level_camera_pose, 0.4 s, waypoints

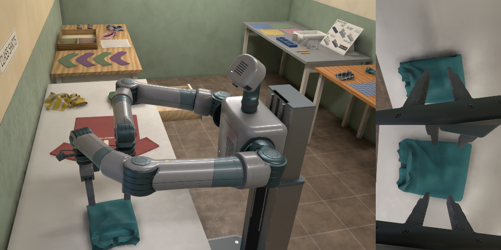R -207 918 1077, -1 99 -14, -30 13 94, 43. L -334 919 1038, 7 99 -12, -29 13 95, 43. Base. Camera 1805, 2 49 87, 100 -4 0
R448730519499599486470513594043 L416730509507599488471513595043 B500500500

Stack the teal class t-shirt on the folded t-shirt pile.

R445729532501598482469518593046 L413730521507598484470517594043
